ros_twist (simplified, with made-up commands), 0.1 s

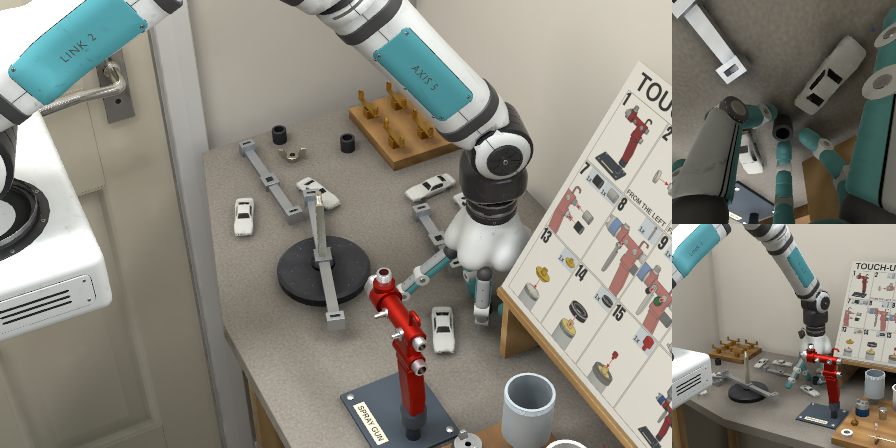R 609 -142 20, 0 0 -100, 0 -100 0, 35, tips 0 -26 147, 113 -36 129, 15 21 146, -15 20 146, -113 -37 129. Base. Camera 68 -989 1030, 28 70 -66, 91 -41 -4

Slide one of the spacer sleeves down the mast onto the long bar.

twist: {linear: {x: 0.000, y: 0.000, z: 0.000}, angular: {x: 0.00, y: 0.00, z: 0.00}}
gripper: {position: 0.033}
thumb: {thumb_x: 0.000, thumb_y: 0.018, thumb_z: -0.002}
index: {index_x: 0.000, index_y: 0.000, index_z: 0.000}
middle: {middle_x: 0.000, middle_y: 0.000, middle_z: 0.000}
ring: {ring_x: 0.000, ring_y: 0.000, ring_z: 0.000}
little: {little_x: 0.000, little_y: 0.000, little_z: 0.000}
cmd_vel: {linear: {x: 0.000, y: 0.000}, angular: {z: 0.00}}
